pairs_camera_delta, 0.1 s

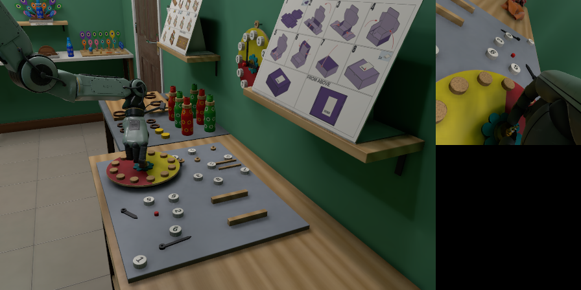R -260 68 1195, -2 91 41, 13 41 -90, 10, tips 22 36 129, 24 76 131, 8 54 76, -14 52 67. Base. Camera 610, 2 -91 -42

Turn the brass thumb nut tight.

position x=+0 y=+1 z=+0 rotation rx=+0.2 ry=-11.4 rz=-5.2 grip=+1 thumb thumb_x=-2 thumb_y=+0 thumb_z=+0 index index_x=+0 index_y=+1 index_z=+0 middle middle_x=+0 middle_y=+0 middle_z=+0 ring ring_x=+0 ring_y=-1 ring_z=+0
